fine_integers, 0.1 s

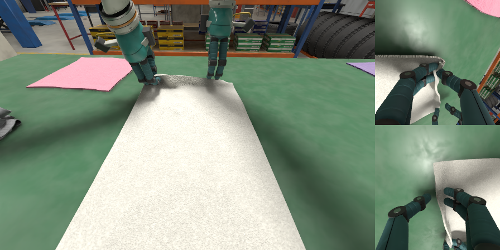R 610 -73 863, -4 3 -100, -100 -2 4, 24, tips 0 -21 145, 12 20 146, -12 20 146. L 581 95 860, 43 -15 -89, 90 0 43, 0, tips 0 5 145, 12 -7 148, -12 -9 143. Base. Head 0 43. Camera 191 0 1037, 73 0 -68, 0 -100 0
61011,-7350,86263,22376,-21893,-771,2367,0,-2087,14533,1152,2012,14638,-1152,1968,14600,58149,9483,85988,19515,18767,2890,0,0,514,14466,1151,-707,14759,-1152,-903,14342,0,0,0,-4,7491

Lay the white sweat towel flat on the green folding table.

61014,-7351,85063,22384,-21909,-718,2616,0,-2238,14587,1152,2045,14623,-1152,2061,14622,58146,9466,85994,19515,18766,2886,0,0,-1631,13182,1152,1412,13695,-1152,136,13918,-15,8,0,-3,7488
